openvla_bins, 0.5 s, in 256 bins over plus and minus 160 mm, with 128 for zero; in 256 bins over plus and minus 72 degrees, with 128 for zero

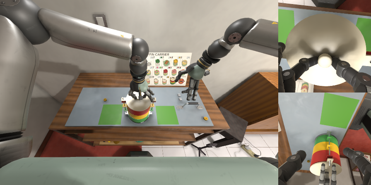R 244 -42 556, -37 60 71, 25 80 -54, 69, tips 0 -44 145, 23 103 129, 0 42 147, -23 102 129. L -2 29 572, 0 61 79, -100 2 -1, 21, tips 0 20 144, 23 -78 145, 0 -18 146, -23 -88 141. Base. Head 0 52. Camera 698, 0 -61 -79

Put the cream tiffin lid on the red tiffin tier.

128 128 128 128 128 128 140 128 128 128 128 128 128 128 128 128 128 128 128 128 129 129 128 128 128 11 128 128 128 128 128 128 128 128 128 128 128 128 128 128 128 128 128
